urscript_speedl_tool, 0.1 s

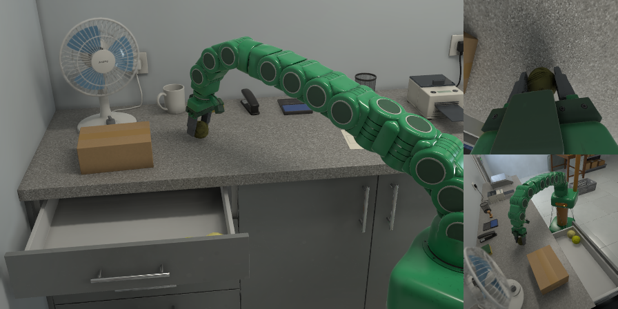R -135 762 1699, -20 96 17, 65 0 76, 53. Camera 1716, -1 45 89, 100 3 0

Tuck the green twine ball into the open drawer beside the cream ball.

speedl(in_tool([-0.018, -0.032, -0.088, 0.00, 0.00, 0.00]), a=5)
rq_move(120)
